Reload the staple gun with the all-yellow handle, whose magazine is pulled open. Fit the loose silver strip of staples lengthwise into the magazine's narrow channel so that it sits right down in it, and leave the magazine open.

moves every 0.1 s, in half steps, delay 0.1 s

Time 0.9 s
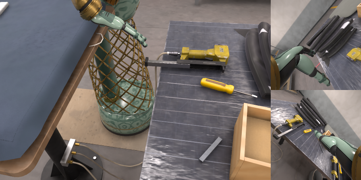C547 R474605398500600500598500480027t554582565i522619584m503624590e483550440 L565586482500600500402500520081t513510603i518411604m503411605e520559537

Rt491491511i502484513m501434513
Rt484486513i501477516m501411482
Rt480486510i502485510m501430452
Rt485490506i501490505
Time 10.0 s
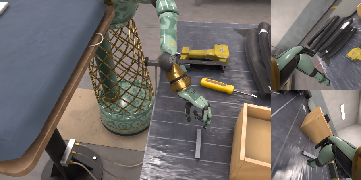C547 R530651358497595468578482440024t513515605i513567605m505536563e508587432 L565586482500600500402500520081t513510603i518411604m503411605e520559538

R508496499481464526500t500501500i500497500
R506500499481466526500t500503500i500494500e504528498
R506500503485470523500t500507499i500491499
R504502504488476517500t502522494i503477493m500500498
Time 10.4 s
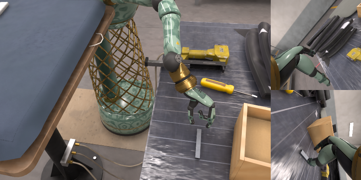C547 R532650357489588454594493466019t513517604i513562606m505536562e509590433 L565586482500600500402500520081t513510603i518411604m503411605e520559538

R500502504491484511500t499500500i500501500m500500501
R498502504493490507500t499494501
Ri498513503
R498500504500498502500t500494501
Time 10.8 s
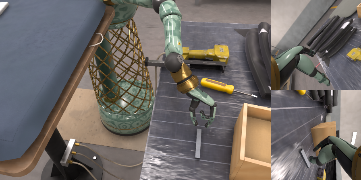C547 R533651356488584447597500477013t512522604i513558605m505536562e509592433 L565586482500600500402500520081t513510603i518411604m503411605e520559538

hold
R496502504
hold
R497500506
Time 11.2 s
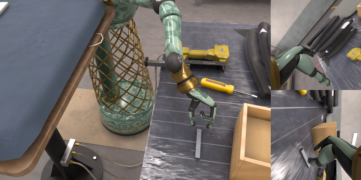C547 R533651356487584447597500477018t513518604i513560605m505536563e509592433 L565586482500600500402500520081t513510603i518411604m503411605e520559538

hold
hold
R496512504
R496526504
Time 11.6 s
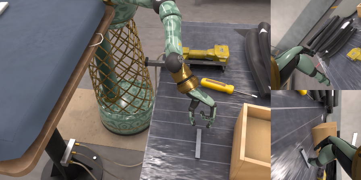C547 R533651356487584447597500477018t513518604i513560605m505536563e509592433 L565586483500600500402500520081t513510603i518411604m503411605e520559538

R496534504498502500500
R497536506
R497528506
R497518506
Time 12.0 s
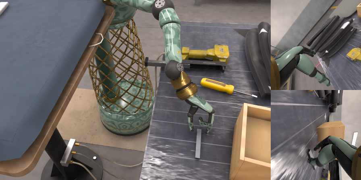C547 R533659356487584447597500476018t513518604i513560605m505536563e509597432 L565586482500600500402500520081t513510603i518411604m503411605e520559537

R495512506
R496506504
hold
hold
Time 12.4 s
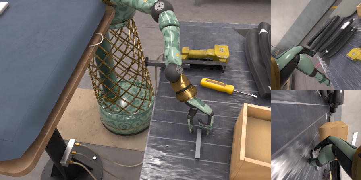C547 R533661357487584447597500476018t512518604i512561605m505536563e508599432 L565586483500600500402500520081t513510603i518411604m503411605e520559538

hold
R498500504t500505500i500495500
R498498504
hold
Rt501504500i501495500
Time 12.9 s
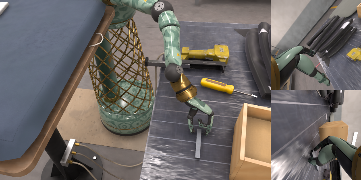C547 R533661356487584447597500476014t512521604i512558605m505536563e508599432 L565586482500600500402500520081t513510603i518411604m503411605e520559537

Rt501504500i501495500
Ri500495500
Rt500504500i500495500
Rt500504500i500495500
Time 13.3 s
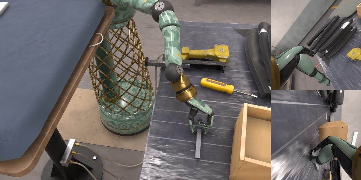C547 R533661357487584447597500476007t513525604i513553605m505536563e508599432 L565586482500600500402500520081t513510603i518411604m503411605e520559537

Rt500504500i501494500
Rt500502500
R496500504t501507498i502491497m500500499
Rt502515494i503485493m500500497
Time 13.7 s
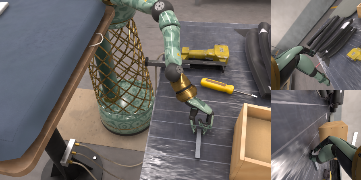C547 R533661357487584447597500476003t513527605i513550606m505536563e508599432 L565586483500600500402500520081t513510603i518411604m503411605e520559537

Rt501514495i502486494
Rt501512496i502489496m500500497
Rt501509497i501491497m500500497
Rt501508497
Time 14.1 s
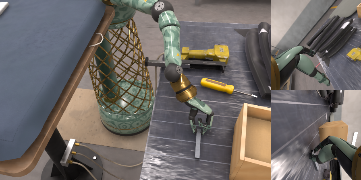C547 R533661356487584447597500476002t513529604i513549605m505537560e508599432 L565586482500600500402500520081t513510603i518411604m503411605e520559537

R498496504t501511496i501488495m500500497 L498498504
R498488504t501508498i501492497e498496498 L498490504e501494492
R497476506m500500497e498484498 L497478506e503480494
R497464506e496472498 L495468506e503470494
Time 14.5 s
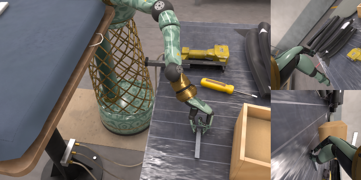C547 R533660356487584447597500476002t513528604i513549605m506537557e508598432 L565585482500600500402500520081t513510603i518411604m503411605e520558537

R495454506m500500498e496464496 L495458506e499466490
R495446506e498458498 L497450506e496464483
R498450504t501509497m500501498e498460498 L498452504e498466486
R498454504e496462496 L496456504e499466488
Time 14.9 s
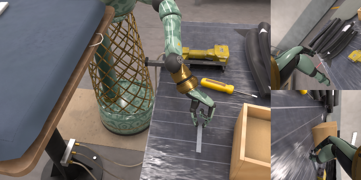C547 R532650356487584447597500476002t513528604i513549605m506537554e509589432 L565575483500600500402500520081t513510603i518411604m503411605e519549537

R497458506e496464496 L496460504e499466490
R497462506e496466496 L496464504e501466494
R497458506e496466496 L495462506e501464492
R495458506e496466496 L497462506e501466492
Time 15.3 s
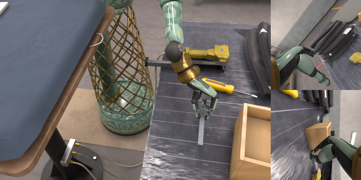C547 R533640356487584447597500476002t513528604i513549605m506538553e509579432 L565565482500600500402500520081t513510603i518411604m503411605e519540536

R495460506e496468496 L497464506e501466492
R498460504e496468496 L495464506e501466492
R498456504e496466496 L495460506e499468490
R495458506e496466496 L496462504e501468490
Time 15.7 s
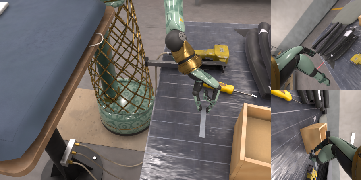C547 R533631356487584447597500476002t513528604i513549605m506538553e509570432 L565556482500600500402500520081t513510603i518411604m503411605e519530537

R497460506e496466496 L496462504e501466490
R497460506e496466496 L497462506e501466492
R495458506e496466496 L495462506e501466492
R497462506e496470496 L495466506e503466494
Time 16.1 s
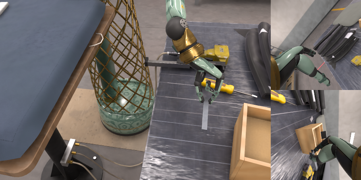C547 R533622356487584447597500476002t513528604i513549605m506538553e509561432 L565547482500600500402500520081t513510603i518411604m503411605e519521537

R497472506e495478493 L495476506e506468499
R495486506 L497488506e504484496
hold
hold
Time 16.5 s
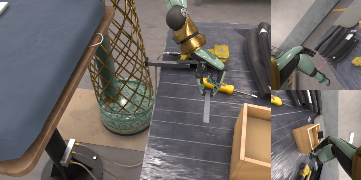C547 R533616356487584447597500476002t513528604i513549605m506538553e509554432 L565541482500600500402500520081t513510603i518411604m503411605e520514538

hold
hold
hold
Rm499499504
Rm499500505
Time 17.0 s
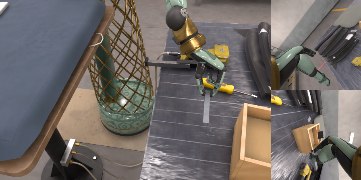C547 R533616356487584447597500476002t513528604i513549605m506538553e509554432 L565541482500600500402500520081t513510603i518411604m503411605e520514538

hold
Rm500500505
Rm500501505
Rm500501505
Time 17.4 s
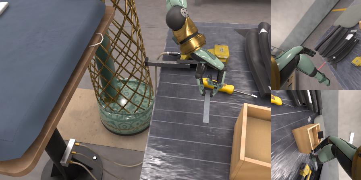C547 R533616356487584447597500476002t513529604i513549605m505537559e509554432 L565541482500600500402500520081t513510603i518411604m503411605e520514538

Rm500500505
hold
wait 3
R495496508
hold
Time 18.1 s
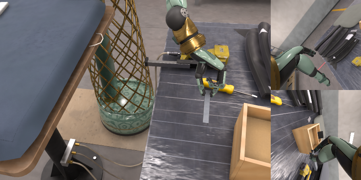C547 R533616356487584447597500476002t513529604i513549605m505537565e509554432 L565541482500600500402500520081t513510603i518411604m503411605e520514538

hold
hold
R492502521498496504500m500498505
R486506539493490511500
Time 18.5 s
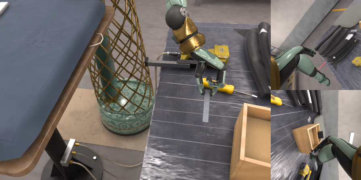C547 R532616357487583446597501477002t513529604i513549605m505537565e509554432 L565541482500600500402500520081t513510603i518411604m503411605e520514538

R479508560488484519500m500498505
R473512582485478527500m500499505
R467516601480472534500m500499505
R459518612476468540500m500499506e534536610
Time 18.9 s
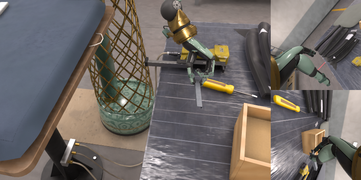C547 R528618371482575436598515490001t513529604i513549605m505534572e516553444 L565541482500600500402500520081t513510603i518411604m503411605e520514538

R457518614475466542500e521544623
R457518612476466540500e506530613
R461518602478468538500e498502590
R464520593478470538500e500458550
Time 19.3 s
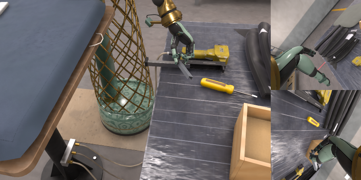C547 R519621395482554418590543509000t513529604i513549605m505534577e522561470 L565541483500600500402500520081t513510603i518411604m503411605e520514537

R464522593478470538500e504432519
R465522597478468540500e501442510
R465524595477468542500e499468510
R466524591475466542500e499492510
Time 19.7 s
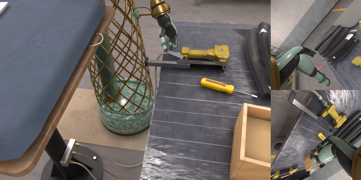C547 R512624415491533406569570518000t513529604i513549605m505534577e521551479 L565541482500600500402500520081t513510603i518411604m503411605e520514537

R467526585475466542500e500512504
R469530577475468542500e498530502
R470532567475468542500e498540504
R473534561475466542500e494552503
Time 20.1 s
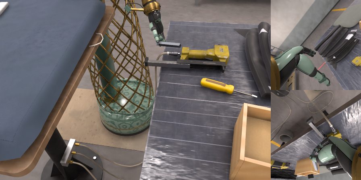C547 R506629433509513401539591516000t513529604i513549605m505534577e521554481 L565541483500600500402500520081t513510603i518411604m503411605e520514537

R476540554475466542500e492558499
R479542544476466540500e487566493
R482546534483474530500e484566482
R487550527490484519500e482558478
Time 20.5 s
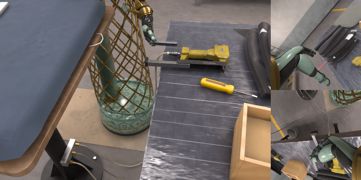C547 R502638444531501405507600503000t513529604i513549605m505534577e519567482 L565541483500600500402500520081t513510603i518411604m503411605e520514537

R492546515495492510500e485546476
R495536508e489534475
R498522504e494518481
hold
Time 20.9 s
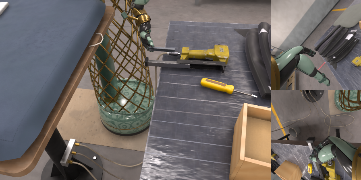C547 R500647446536499407500600499000t513529604i513549605m505534577e515579477 L565541483500600500402500520081t513510603i518411604m503411605e520514537

hold
hold
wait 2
R500502500
R500502498
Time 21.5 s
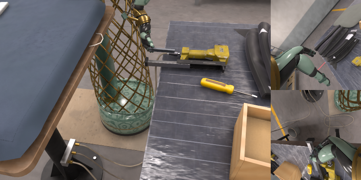C547 R501647446536500407500600500000t513529604i513549605m505534577e514580476 L565541483500600500402500520081t513510603i518411604m503411605e520514537

hold
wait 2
Rm500500506
hold
Rm500500506
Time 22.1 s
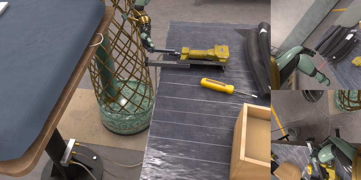C547 R501647446536500407500600500000t513529604i513549605m505533580e514580476 L565541483500600500402500520081t513510603i518411604m503411605e520514537

Rm499501506
Rm499501506
Rm500501506
hold
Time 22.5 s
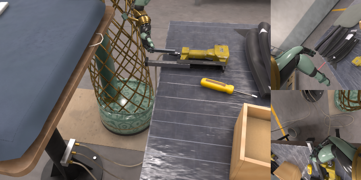C547 R501647446536500407500600500001t513529604i513549605m504534587e514580476 L565541483500600500402500520081t513510603i518411604m503411605e520514537

hold
hold
R500510498502504498500
R501524494504508498500
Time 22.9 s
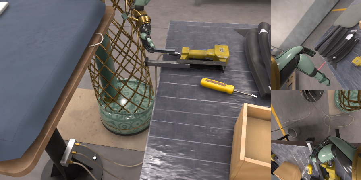C547 R501648446535500406500600500001t513529604i513549605m505535590e514580476 L565541483500600500402500520081t513510603i518411604m503411605e520514537

R498534496504506498500
R498540500502504498500
R498534500
R498522500
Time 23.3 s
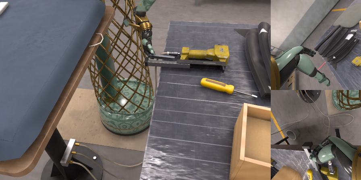C547 R501656445531501405502600502001t513529604i513549605m505535590e512584474 L565541482500600500402500520081t513510603i518411604m503411605e520514537

R500514502502500500500
R500508502
R498504502
R498502502
